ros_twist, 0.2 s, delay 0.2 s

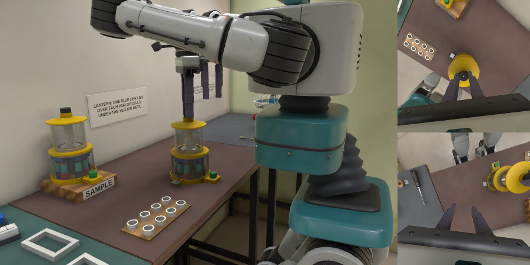R 402 -219 233, 0 0 -100, 43 90 0, 48. L 373 1 207, 0 0 -100, 68 -73 0, 27. Base. Camera -83 740 367, 48 -84 -25, -87 -49 -2

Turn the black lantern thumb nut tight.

right_twist: {linear: {x: 0.000, y: 0.000, z: 0.000}, angular: {x: 0.00, y: 0.00, z: 0.00}}
right_gripper: {position: 0.048}
left_twist: {linear: {x: 0.000, y: 0.000, z: 0.000}, angular: {x: 0.00, y: 0.00, z: -2.07}}
left_gripper: {position: 0.022}
cmd_vel: {linear: {x: 0.000, y: 0.000}, angular: {z: 0.00}}
